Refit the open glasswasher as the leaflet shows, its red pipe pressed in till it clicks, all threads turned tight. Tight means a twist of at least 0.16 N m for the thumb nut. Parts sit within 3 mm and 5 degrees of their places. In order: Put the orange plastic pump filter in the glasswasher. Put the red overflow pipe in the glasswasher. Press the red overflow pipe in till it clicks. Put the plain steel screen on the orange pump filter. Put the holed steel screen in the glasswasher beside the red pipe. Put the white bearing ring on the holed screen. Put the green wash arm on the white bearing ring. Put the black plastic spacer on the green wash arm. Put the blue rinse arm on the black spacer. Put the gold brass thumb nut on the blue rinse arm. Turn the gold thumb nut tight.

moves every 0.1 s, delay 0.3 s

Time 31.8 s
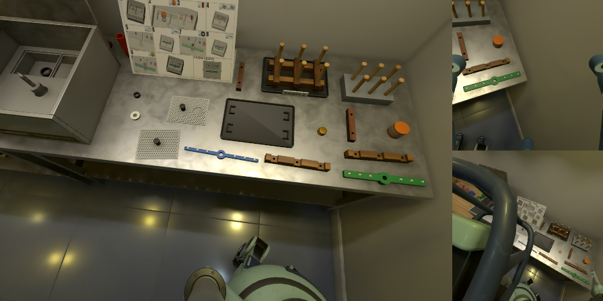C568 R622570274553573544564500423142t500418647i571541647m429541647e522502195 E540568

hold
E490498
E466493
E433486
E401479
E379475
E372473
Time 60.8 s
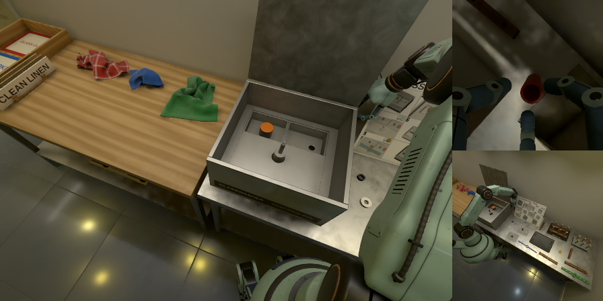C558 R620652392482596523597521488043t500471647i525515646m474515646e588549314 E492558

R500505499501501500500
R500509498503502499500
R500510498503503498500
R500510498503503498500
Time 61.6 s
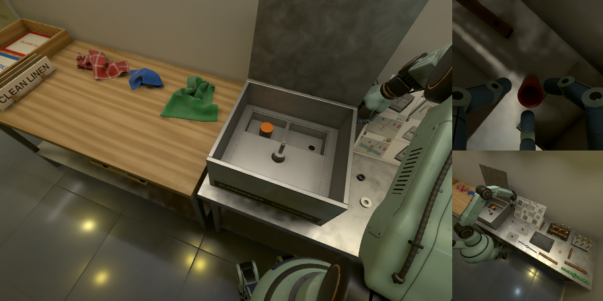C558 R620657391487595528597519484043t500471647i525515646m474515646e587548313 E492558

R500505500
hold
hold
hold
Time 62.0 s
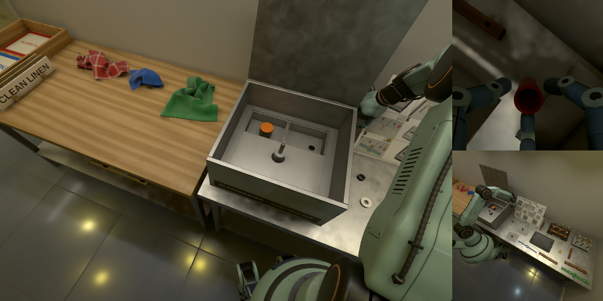C558 R620661391491594533597516480043t500471647i525515646m474515646e587548313 E492558

Rt500512500i490494500m510494500
hold
Rt500503500i496497500m505497500
Rt500513493i483490490m517490490
Rt500529481i465480472m535480472
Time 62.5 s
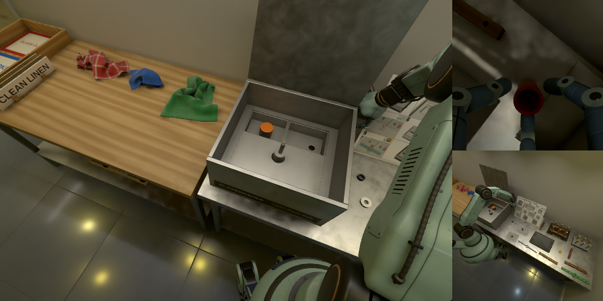C558 R620661391491594533597517480033t500476647i521513647m478513647e587548313 E492558

Rt500539472i456475457m543475457
Rt500541468i455474451m545474451
Rt500540468i455473450m546474449
hold
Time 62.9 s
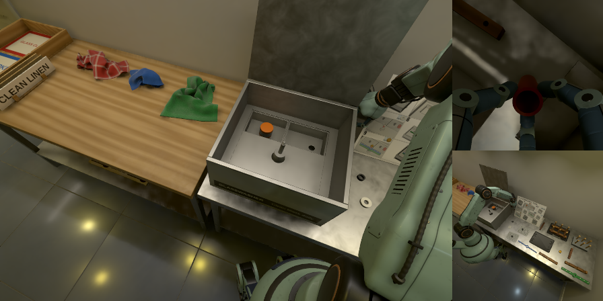C558 R620661391491594533597517480025t500480645i517511645m482510645e587548313 E492558

Rt500539469
Rt500538470
R500497501500499500500
R499491502499497502500
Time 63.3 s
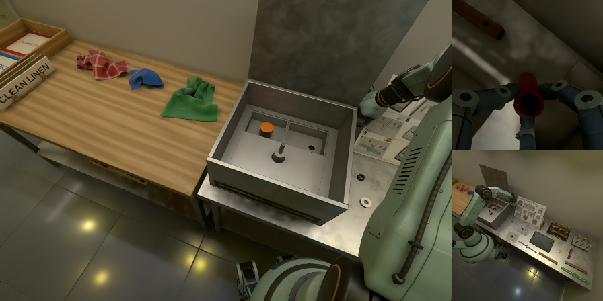C558 R620661391491594533597517480023t500482644i516512645m482511645e587548313 E492558

R499486503498496503500
R500485504498495503500
R500483504498494503500
R499482504497494503500
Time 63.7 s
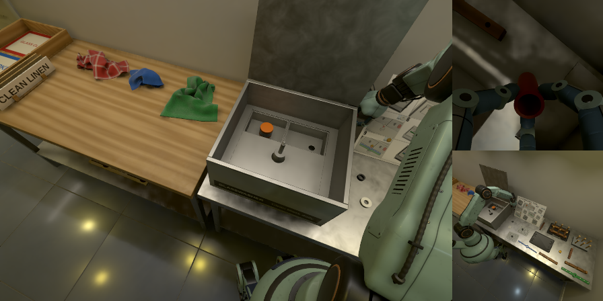C558 R620659391488594532597518482024t500482644i516512645m482510645e587548313 E492558

R499481504497494503500i456471450m546474448
R499481504497494503500
R499480503497494503500
R499479503497495503500
